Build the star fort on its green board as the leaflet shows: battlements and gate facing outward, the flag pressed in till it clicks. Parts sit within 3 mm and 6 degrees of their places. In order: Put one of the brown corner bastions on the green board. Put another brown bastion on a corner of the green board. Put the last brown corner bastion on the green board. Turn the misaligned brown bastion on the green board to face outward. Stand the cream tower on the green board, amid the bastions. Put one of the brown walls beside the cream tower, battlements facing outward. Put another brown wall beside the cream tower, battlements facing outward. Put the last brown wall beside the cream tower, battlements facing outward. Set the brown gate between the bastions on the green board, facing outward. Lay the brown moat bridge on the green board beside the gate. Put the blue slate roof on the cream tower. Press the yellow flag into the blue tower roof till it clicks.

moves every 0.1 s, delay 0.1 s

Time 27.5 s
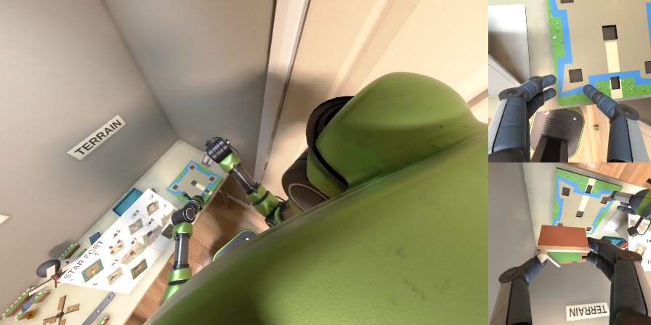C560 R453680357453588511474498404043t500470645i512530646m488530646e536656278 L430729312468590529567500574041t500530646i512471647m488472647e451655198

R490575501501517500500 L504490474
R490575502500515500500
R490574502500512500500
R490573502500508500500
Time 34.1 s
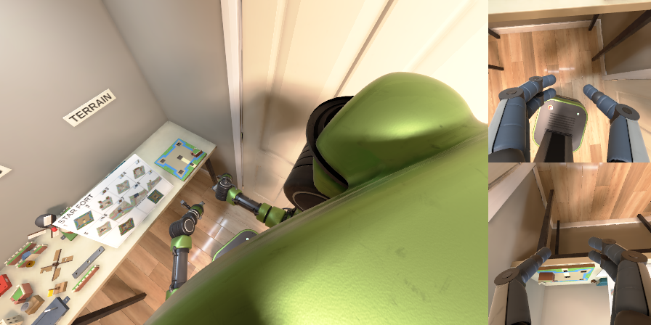C560 R461729346458587525450500413057t500462646i512536646m488536646e547655271 L431726304468590529567500574041t500530646i512471647m488472647e453654190

B454503501
B463502500
B474502500
B485501500
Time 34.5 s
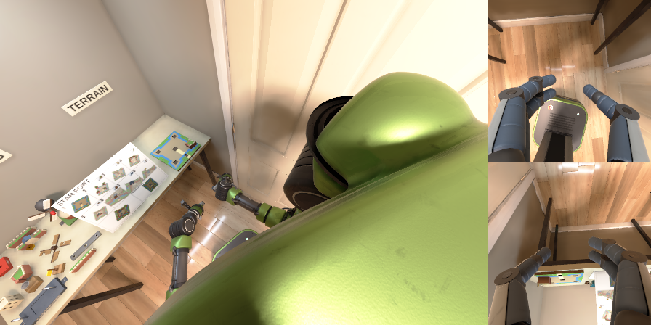C560 R461729346458587525450501413057t500462646i512536646m488536646e545655273 L431725304468590529567500574041t500530646i512471647m488472647e452654193

hold
hold
hold
hold
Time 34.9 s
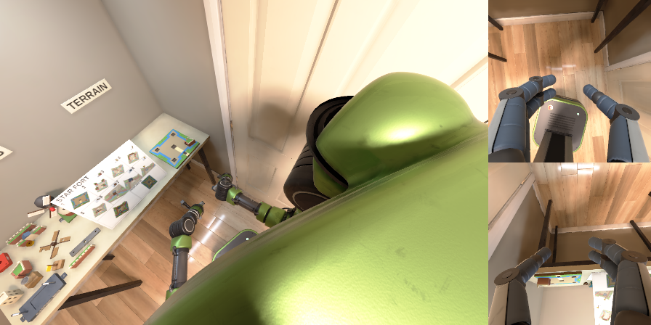C560 R461729346458587525450500413057t500462646i512536646m488536646e545655274 L431726304468590529567500574041t500530646i512471647m488472647e452654193

hold
hold
R501499498
R500502500 L500502500
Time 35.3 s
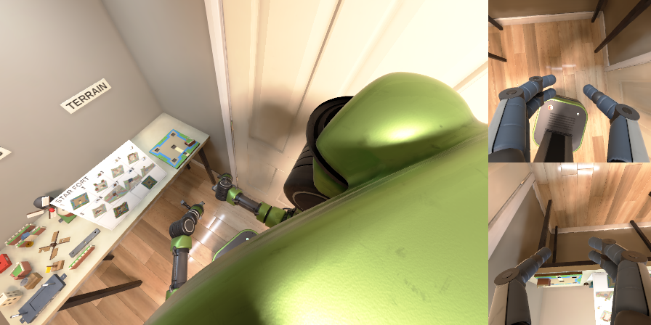C560 R461729345458587525450500413057t500462646i512536646m488536646e546655273 L431726304468590528567500574041t500530646i512471647m488472647e452654192

R500507500e499507500 L500507501e500507501
R500511500e500512500 L500512500e500512500
R500516500e501518500 L500516499e500518499
R500519499e500522500 L500520499e500522499
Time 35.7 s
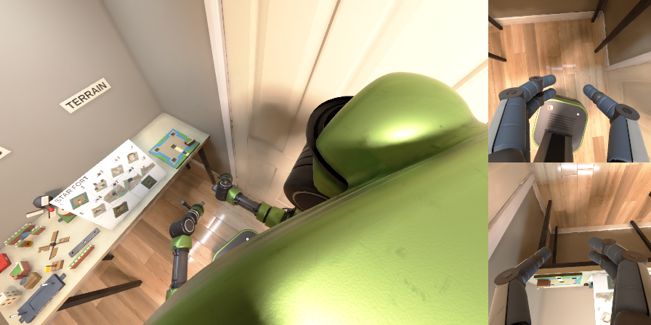C560 R461730345458587524450500413057t500462646i512536646m488536646e546656273 L431726304468591528567500574041t500530646i512471647m488472647e452655192

R501524499e500525500 L501524499e500525500
R501529499e499527500 L501529499e500527501
R501533499e498527501 L501533499e500527501
R500531500e499527501 L500531500e500527501
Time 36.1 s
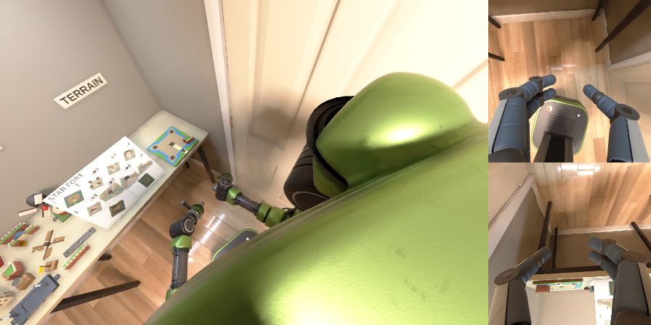C560 R461730345458587524450500413057t500462646i512536646m488536646e545656273 L431726304468590528567500574041t500530646i512471647m488472647e452655193

R500528500e499527500 L500528500e500527501
R500526499e500527500 L500525500e500527500
R500526499e500527500 L501525499e500527500
R501526499e500527500 L501526499e500527500
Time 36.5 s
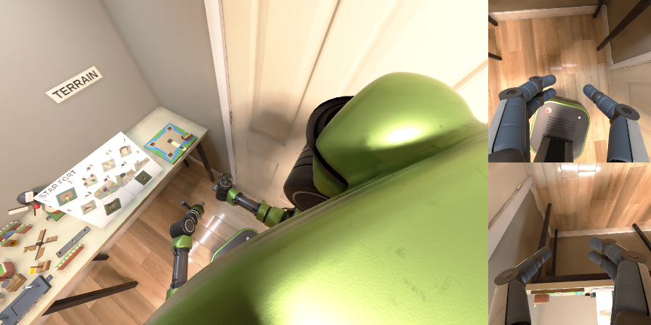C560 R461731345458587524450500413057t500462646i512536646m488536646e545656273 L431727304468590528567500574041t500530646i512471647m488472647e452655193

R501527499e500527500 L501528499e500527500
R501526499e500527500 L500527499e500527500
R500527499e500527500 L500527499e500527500
R500526499e500527500 L500526499e500527500
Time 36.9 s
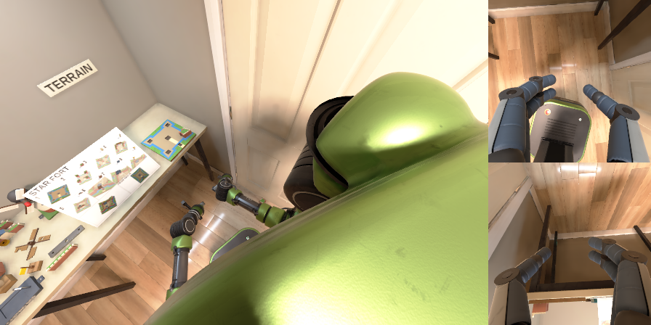C560 R461731345458587524450500413057t500462646i512536646m488536646e545656273 L431728304468590528567500574041t500530646i512471647m488472647e452655193

R500526500e500527500 L500526499e500527500
R500525500e500527500 L500525500e500527500
R500526500e500527500 L501526500e500527500
R501526499e500527500 L501526500e500527500
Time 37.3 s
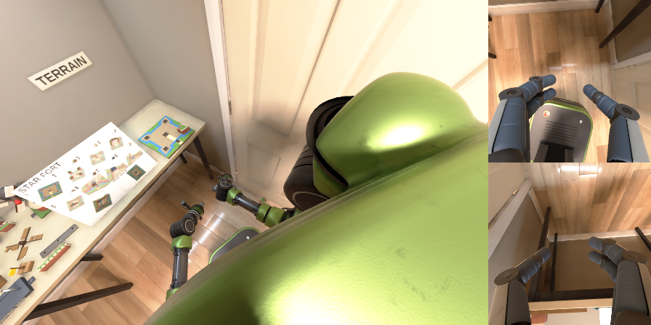C560 R461731345458587524450500413057t500462646i512536646m488536646e545655273 L431727304468590528567500574041t500530646i512471647m488472647e452654193

R501526499e500527500 L501526499e500527500
R501527499e500527500 L500527499e500527500
R500527499e500527500 L500527499e500527500
R500526499e500527500 L500526499e500527500
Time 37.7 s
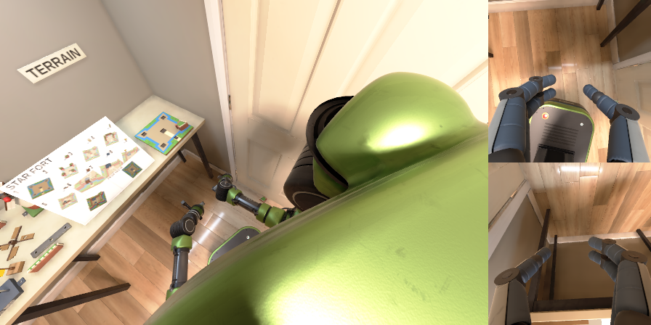C560 R461731345458587524450500413057t500462646i512536646m488536646e545656273 L431727304468590528567500574041t500530646i512471647m488472647e452655193

R500526500e500527500 L500526500e500527500
R500525500e500527500 L501525500e500527500
R501526500e500527500 L501526499e500527500
R500526499e500527500 L501526499e500527500
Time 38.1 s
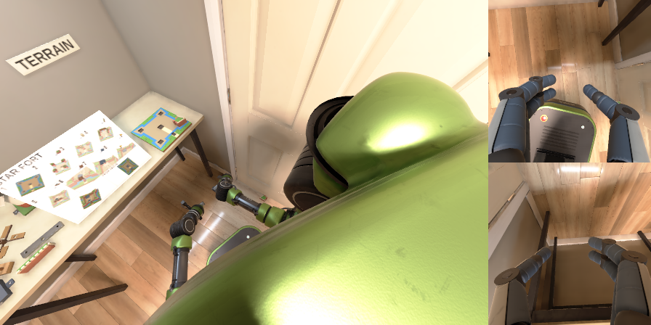C560 R461731345458587524450500413057t500462646i512536646m488536646e545656273 L431727304468590528567500574041t500530646i512471647m488472647e452655193

R501527499e500527500 L500527499e500527500
R500526499e500527500 L500526500e500527500
R501527500e500527500 L500527500e500527500
R500526500e500527500 L500526500e500527500
